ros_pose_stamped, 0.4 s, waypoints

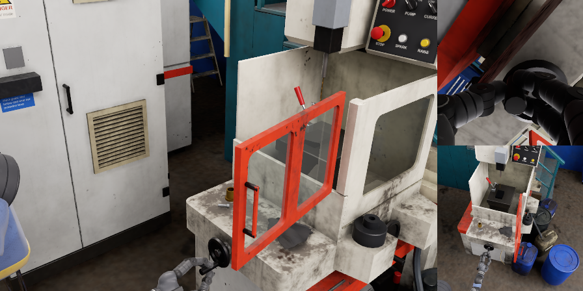R 598 -395 771, 100 -7 0, 4 60 80, 5, tips 0 -14 174, 15 12 176, -15 15 177. Camera -129 -1199 1756, 62 65 -45, 73 -69 1
pose: {position: {x: 0.5980, y: -0.3954, z: 0.7709}, orientation: {x: 0.340, y: 0.621, z: 0.294, w: 0.642}}
gripper: {position: 0.0049}
thumb: {thumb_x: 0.0000, thumb_y: -0.0140, thumb_z: 0.1743}
index: {index_x: 0.0152, index_y: 0.0118, index_z: 0.1763}
middle: {middle_x: -0.0152, middle_y: 0.0149, middle_z: 0.1769}

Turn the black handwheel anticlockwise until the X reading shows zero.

pose: {position: {x: 0.5966, y: -0.4291, z: 0.7945}, orientation: {x: 0.056, y: 0.706, z: 0.002, w: 0.706}}
gripper: {position: 0.0000}
thumb: {thumb_x: 0.0000, thumb_y: 0.0025, thumb_z: 0.1667}
index: {index_x: 0.0152, index_y: 0.0009, index_z: 0.1722}
middle: {middle_x: -0.0152, middle_y: 0.0007, middle_z: 0.1715}
